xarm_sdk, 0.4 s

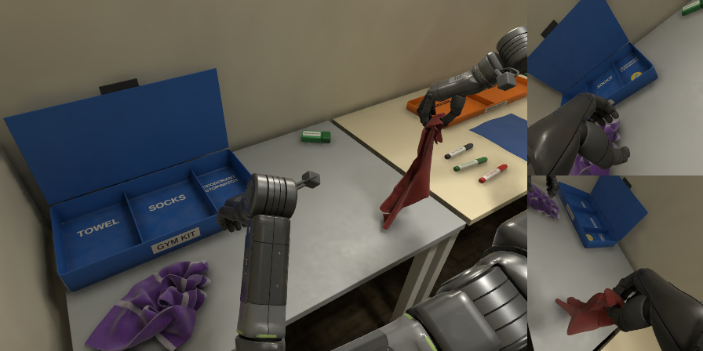R 427 -96 306, 2 1 -100, 81 59 2, 4, tips 17 43 122, 22 61 125, 4 62 124, -12 58 121, -28 59 109. L 435 404 192, 0 0 -100, -100 -9 0, 51, tips 15 -14 124, 21 -80 125, 4 -80 126, -12 -81 121, -28 -83 109. Base. Camera -42 607 777, 69 -35 -64, -47 -88 -3
right.set_servo_cartesian([427.0, -95.9, 305.9, 178.8, 0.0, 125.9])
right.set_gripper_position(35)
right.move_thumb(17.0, 42.6, 121.9)
right.move_index(21.8, 61.4, 125.1)
right.move_middle(4.3, 61.8, 124.5)
right.move_ring(-12.4, 57.5, 121.5)
right.move_little(-28.0, 59.4, 109.2)
left.set_servo_cartesian([434.6, 403.6, 191.8, -179.8, -0.2, -84.9])
left.set_gripper_position(455)
left.move_thumb(15.0, -13.7, 124.2)
left.move_index(20.9, -80.2, 125.5)
left.move_middle(3.9, -80.1, 125.6)
left.move_ring(-12.3, -80.8, 121.3)
left.move_little(-27.7, -83.0, 109.0)
base.move(0.0, 0.0, 0.0)

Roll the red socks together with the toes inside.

right.set_servo_cartesian([402.3, -124.8, 322.4, 176.9, -0.1, 118.5])
right.set_gripper_position(0)
right.move_thumb(18.9, 64.5, 110.9)
right.move_index(20.3, 45.8, 118.7)
right.move_middle(4.8, 55.5, 122.2)
right.move_ring(-12.3, 56.8, 121.2)
right.move_little(-27.9, 60.2, 109.3)
left.set_servo_cartesian([434.2, 403.5, 192.1, -179.8, -0.2, -84.9])
left.set_gripper_position(458)
left.move_thumb(15.1, -13.5, 124.2)
left.move_index(20.9, -80.4, 125.5)
left.move_middle(4.0, -80.2, 125.6)
left.move_ring(-12.3, -81.0, 121.3)
left.move_little(-27.7, -83.1, 109.0)
